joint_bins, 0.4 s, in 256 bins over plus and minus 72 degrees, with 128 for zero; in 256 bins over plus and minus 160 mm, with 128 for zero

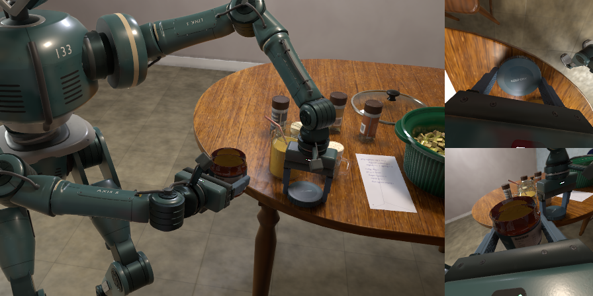R joints 66 -19 -71 38 -46 63 -87, 413 305 102, -44 88 -18, 90 44 0, 80. L joints -51 125 16 79 123 -58 132, 465 494 19, 0 0 -100, -75 -66 0, 82. Torso joints 273. Camera 1099 -129 674, -72 44 -53, 51 86 3

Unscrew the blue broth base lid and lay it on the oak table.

128 128 128 128 128 128 128 164 126 128 128 127 128 129 129 168 128
